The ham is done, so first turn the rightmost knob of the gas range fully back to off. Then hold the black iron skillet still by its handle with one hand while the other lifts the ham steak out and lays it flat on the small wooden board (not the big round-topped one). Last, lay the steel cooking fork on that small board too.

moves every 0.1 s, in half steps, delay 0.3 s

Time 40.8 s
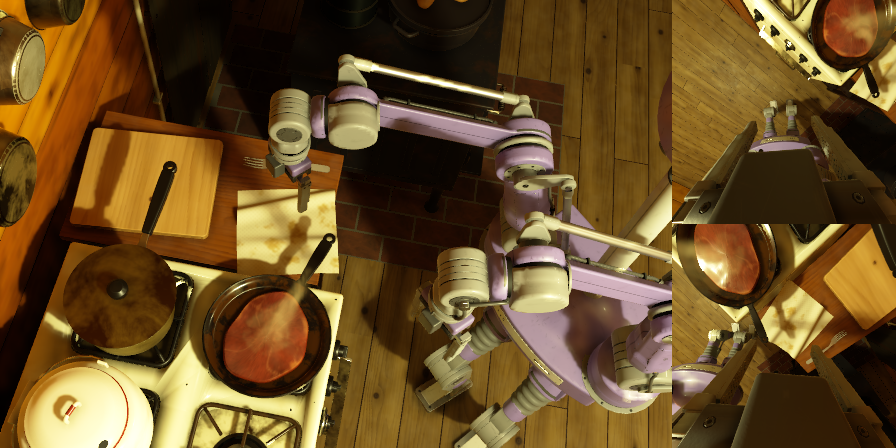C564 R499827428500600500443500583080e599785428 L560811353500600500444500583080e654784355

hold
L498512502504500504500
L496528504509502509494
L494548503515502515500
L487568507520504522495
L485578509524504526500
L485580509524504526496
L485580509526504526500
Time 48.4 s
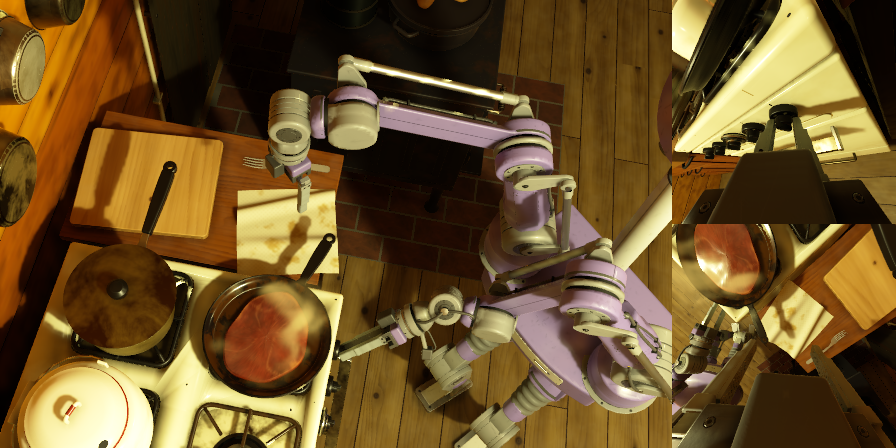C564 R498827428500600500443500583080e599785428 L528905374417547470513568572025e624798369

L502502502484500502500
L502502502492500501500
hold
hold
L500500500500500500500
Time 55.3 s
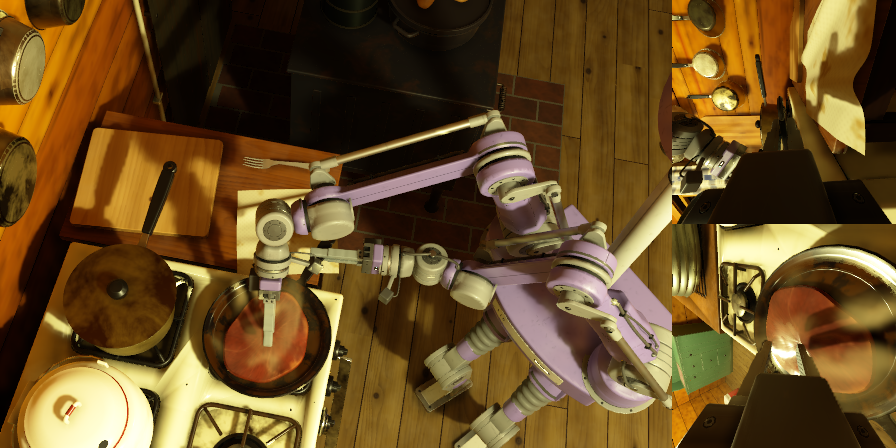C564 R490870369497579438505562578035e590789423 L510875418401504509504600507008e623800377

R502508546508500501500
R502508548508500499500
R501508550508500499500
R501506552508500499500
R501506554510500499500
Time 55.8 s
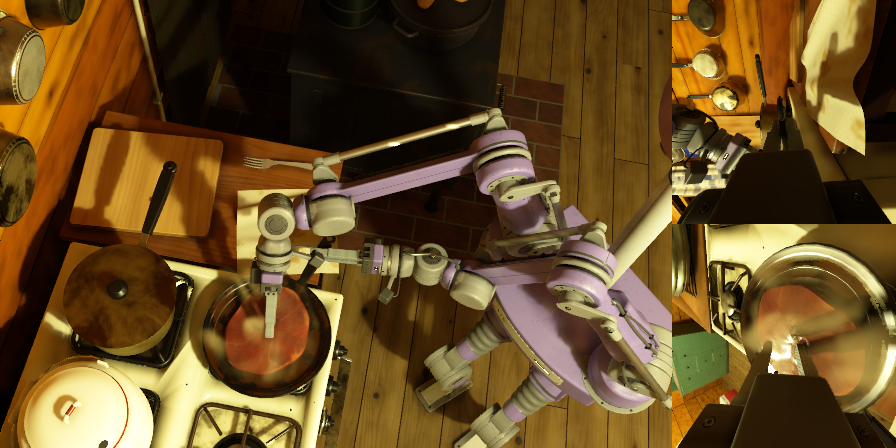C564 R491872377496581441504559581034e591789425 L510875418401504509504600507008e623800377

R502506544508500499500
R500502538
R501486528500500500500
R500470524496500500500
R501460530488500501500
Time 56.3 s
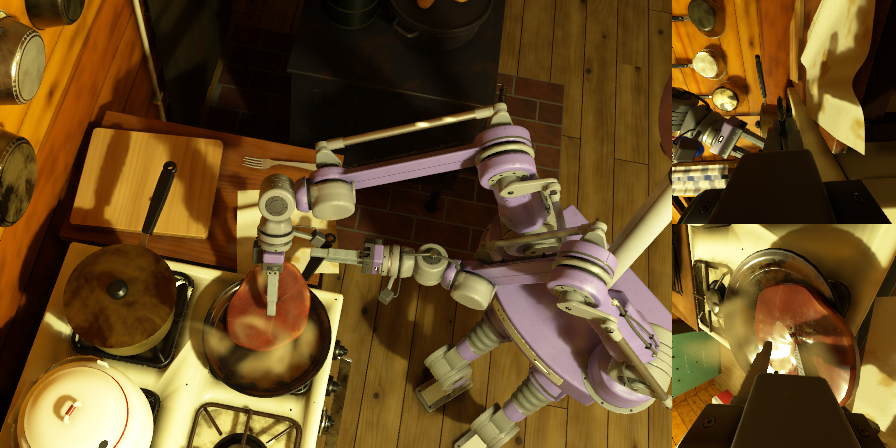C564 R491872388497584445505555584034e592788426 L510875418401504510504600507008e623800377

R502456538480500502500
R502460548474500502500
R501466554470500501500
R502472560466500501500
R502478560466500501500
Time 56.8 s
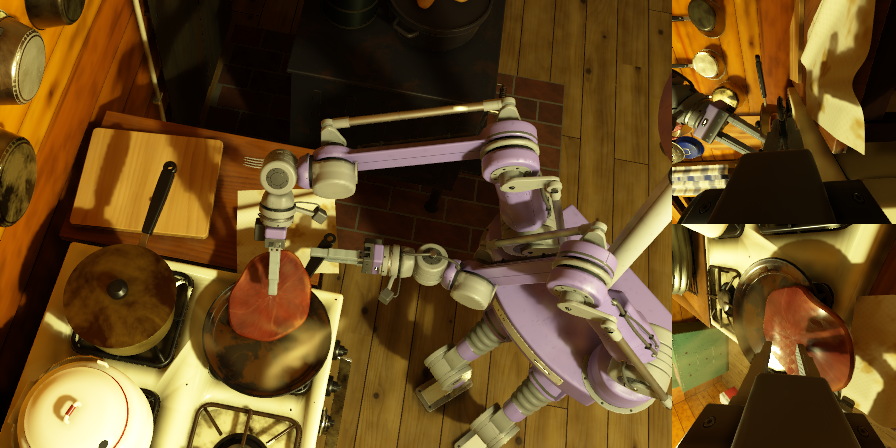C564 R492863397496577436504564576035e594787429 L510875418401504510504600507008e623800377

R503494555470500501500
R502510546474500502500
R502522540478500502500
R503530536480498500503
R501532534482498500500
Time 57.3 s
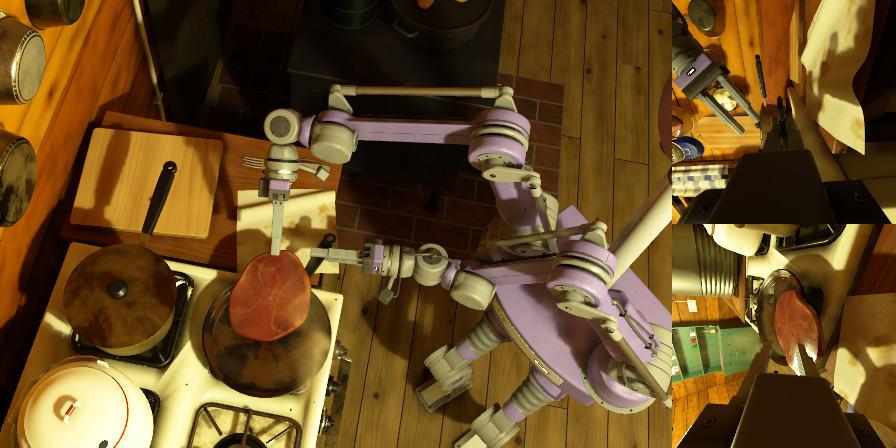C564 R493858412495554416503584554035e587789436 L510875418401504510504600507008e623800377

R501532534482500500500
R501526528486500501500
R500518520490500501500
R499510510
R500504502
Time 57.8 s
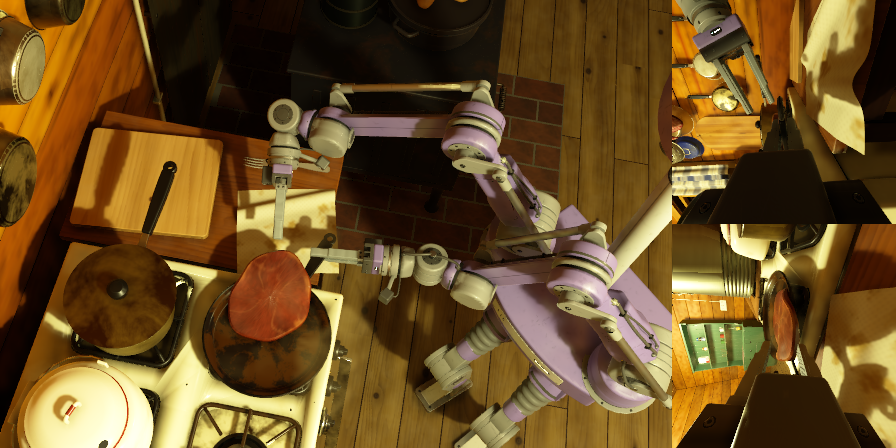C564 R494866422495537407502593537038e578795443 L510875418401504510504600507008e623800377

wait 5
R498502500
hold
hold
R498500500
hold
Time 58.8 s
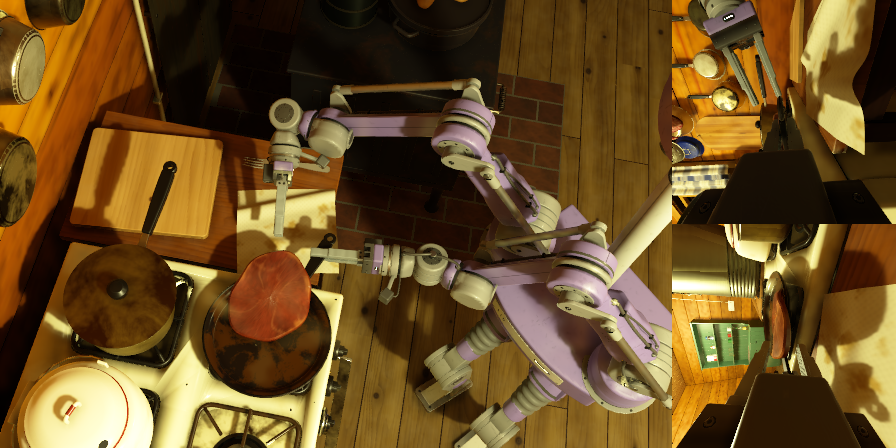C564 R493867424494535406502594535038e577797444 L510875418401504510504600507008e623800377

R499504494
R498510480
R497514468
R497514466
R497510466
R497506466
R499506468498500500496
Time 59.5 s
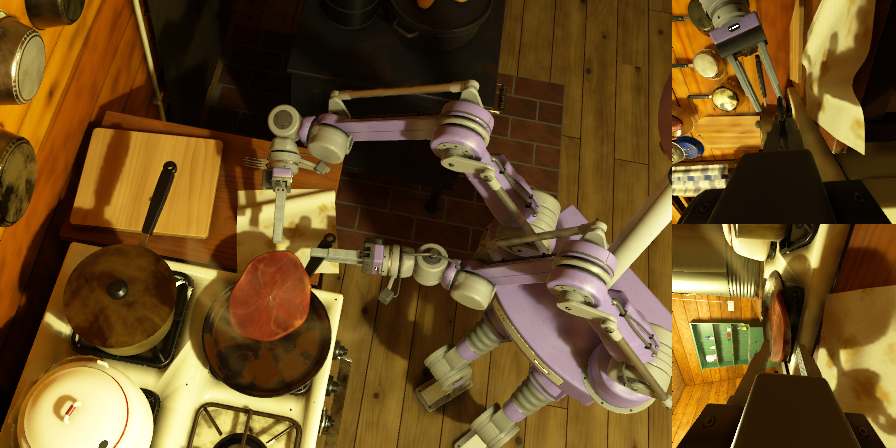C564 R493870419494535406502594534038e576797443 L510875418401504510504600507008e623800377

R499506468
R497506472500500500497
R496504474500500500497
R498504482500500500497
R499502492
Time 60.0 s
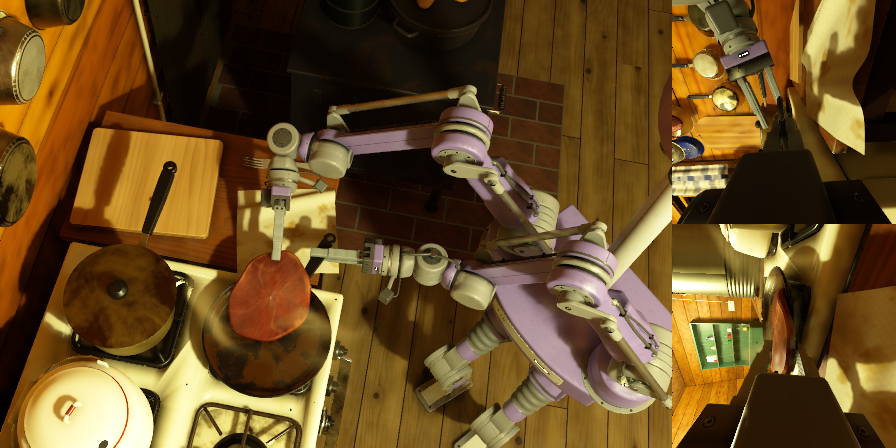C564 R493871410495534406502594534033e576796440 L510875418401504510504600507008e623800377

hold
hold
R500500500500500500497
hold
R500500500500500498497
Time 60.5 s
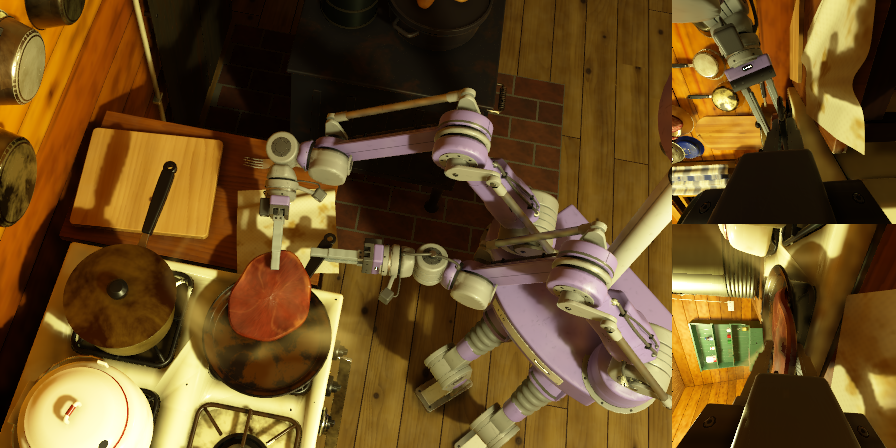C564 R492872406495534406502594534030e576796439 L510875418401504510504600507008e623800377

hold
R498502500500500500497
hold
R500500500500500500497
hold
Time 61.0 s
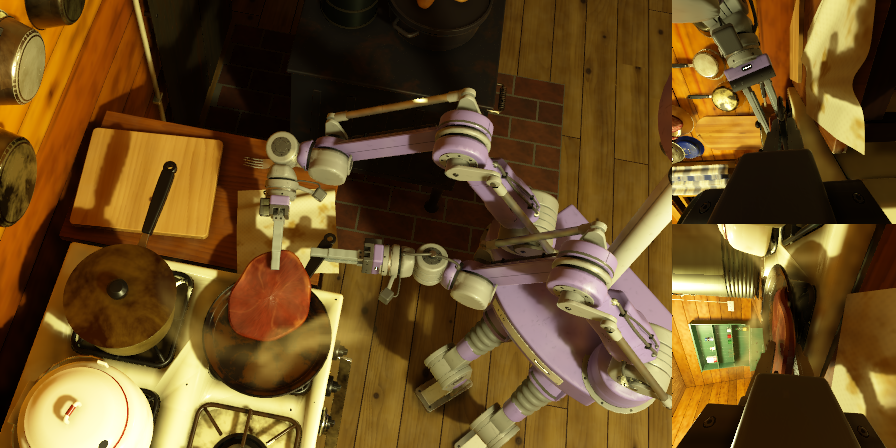C564 R492872406495534406502594534021e576796439 L510875418401504510504600507008e623800377

R500500500500500500497
hold
R498502500500500500497
hold
R500502500500500500497
